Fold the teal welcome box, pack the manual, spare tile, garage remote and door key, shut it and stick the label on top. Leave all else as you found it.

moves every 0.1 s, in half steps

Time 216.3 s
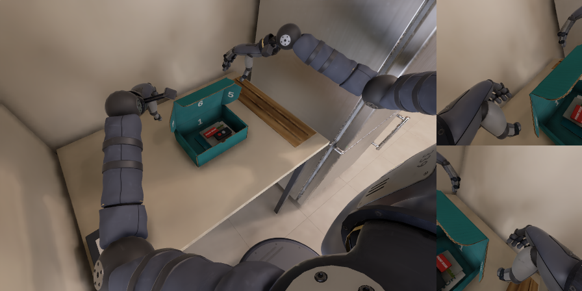C553 R511617424466594501420470553058t515510624i521584626m504583625r488584621l472586609e613600371 L447617378510594533525530408058t515490624i521417625m504417625r487416621l472414609e459601263

R487524483528480505500 L519524506512518527500
R493516489518488502500 L511514504507512517500
hold
hold
hold
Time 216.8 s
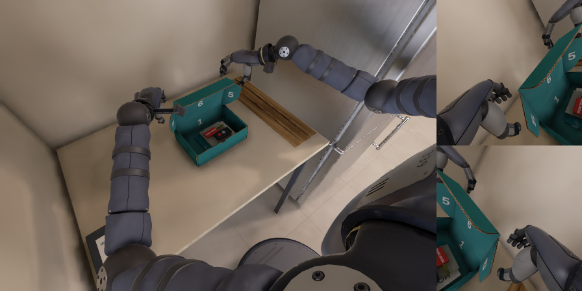C553 R509621422463592513416461538058t515510624i521584626m504583625r488584621l472586609e614602369 L450621379499592539509539408058t515490624i521417625m504417625r487416621l472414609e460602261

R496504486 L515504501
R493508470 L531508502
R493510462 L540510498500502500500
R495508465 L538508493
R491506463 L539506498
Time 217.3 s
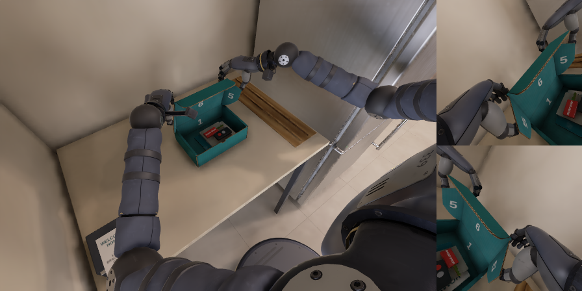C553 R507623415463592513416461538058t514510624i521584626m504583625r488584621l472586609e615605366 L458623379499592539509539408058t514490624i521417625m504417625r487416621l472414609e462605260

R487506464 L539506504t501500501
R481506467 L537506508t502500501
R480506470t502500500 L535506509
R485502480 L523502507
Rt503502500 L510500503t504498500
